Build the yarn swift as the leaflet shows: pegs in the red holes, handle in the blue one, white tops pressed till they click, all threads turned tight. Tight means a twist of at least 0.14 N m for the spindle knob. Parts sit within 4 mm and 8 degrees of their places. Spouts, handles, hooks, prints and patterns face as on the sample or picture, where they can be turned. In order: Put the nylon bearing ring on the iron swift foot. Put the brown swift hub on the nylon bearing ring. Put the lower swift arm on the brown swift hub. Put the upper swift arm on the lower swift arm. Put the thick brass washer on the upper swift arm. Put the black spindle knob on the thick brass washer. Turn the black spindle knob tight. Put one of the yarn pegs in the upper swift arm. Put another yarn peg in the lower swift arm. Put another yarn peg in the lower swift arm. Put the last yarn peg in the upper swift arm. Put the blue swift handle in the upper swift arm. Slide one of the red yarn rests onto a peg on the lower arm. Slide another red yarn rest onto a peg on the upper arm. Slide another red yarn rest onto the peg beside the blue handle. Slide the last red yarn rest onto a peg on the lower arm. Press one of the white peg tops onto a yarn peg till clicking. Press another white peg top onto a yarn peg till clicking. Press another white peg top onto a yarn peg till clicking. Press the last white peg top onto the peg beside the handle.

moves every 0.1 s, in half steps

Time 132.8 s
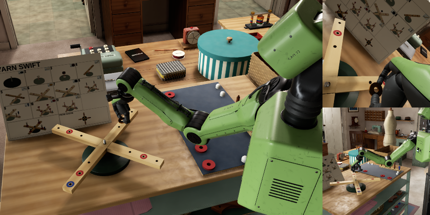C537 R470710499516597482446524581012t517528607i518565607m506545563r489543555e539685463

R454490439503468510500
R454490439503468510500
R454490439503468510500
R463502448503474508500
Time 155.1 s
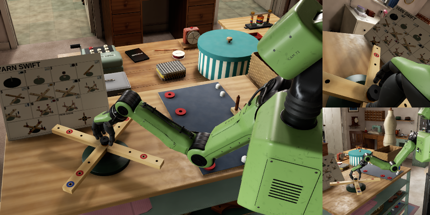C537 R456715481496600494420500560046t515516625i521577625m504578625r487577621e542695448

hold
hold
R500502500
hold
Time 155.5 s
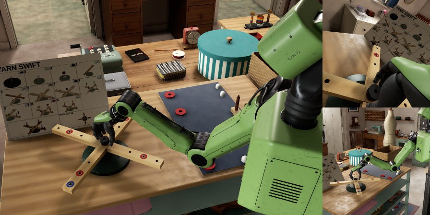C537 R456715481496600494420500560046t515516625i521577625m504578625r487578621e542695448

hold
hold
R529498494500502500500
R556498492500508500500
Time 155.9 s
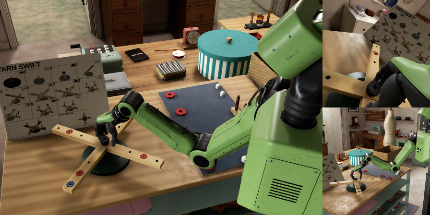C537 R460715480496600495421500561049t515516625i522583625m504578625r487578621e544696448

R558498519500516502500
R542502545500522500500i499489500
R491500533500510500500i499490500
R440502509500492498500i499498500
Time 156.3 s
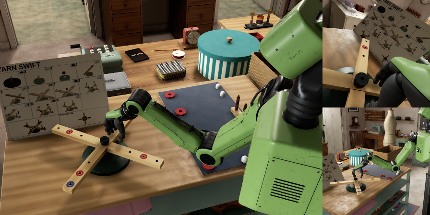C537 R463715486495600495426500568045t515516625i521575625m504578625r487578621e549697452

R416502494500484498500i500501500
R418498482500480500500
R443496451502476500500
R468496431501474504500t507511500
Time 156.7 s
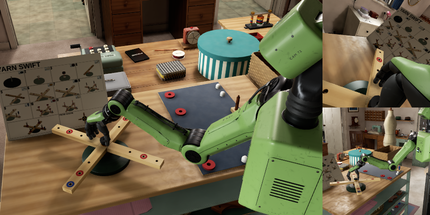C537 R449715479497600494416500554051t513511624i521577625m504578625r487578621e536691448

R510500459500490502500t506513500
R555504500500510500500t502504500
R578500522500518500500t499500500
R577498526500520500500t499498500
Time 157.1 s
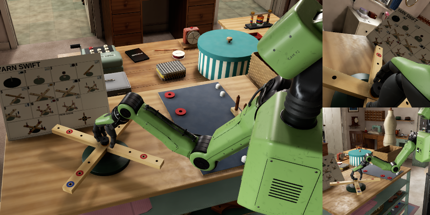C537 R459715479495600495419499559050t515517624i522584626m504582626r487578621e544697447

R563500540498524500500
R543502549498524498500i498488500m500496500
R493500533500510498500i499490500m500499500
R442502512500492500500i500498500
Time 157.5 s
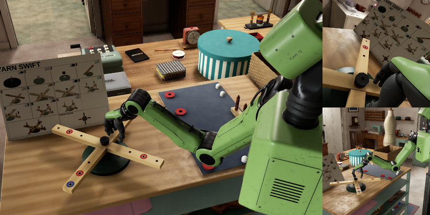C537 R463715486495600495426500567045t515516624i521575625m504577625r487578621e549697452

R418502496500484500500i500501500
R420498482500482500500
R443496451500476500500
R466496428502474502500t508510501
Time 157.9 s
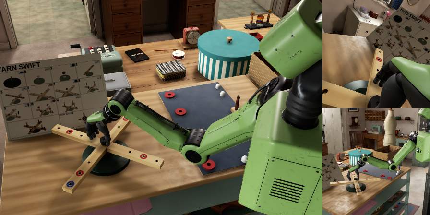C537 R449715479497600494416500555052t512510624i521577625m504577625r487578621e537691448

R508500459502490502500t508514500
R555504500500510500500t502505500
R578500522498518500500t499500500
R579498526500520500500t499498500
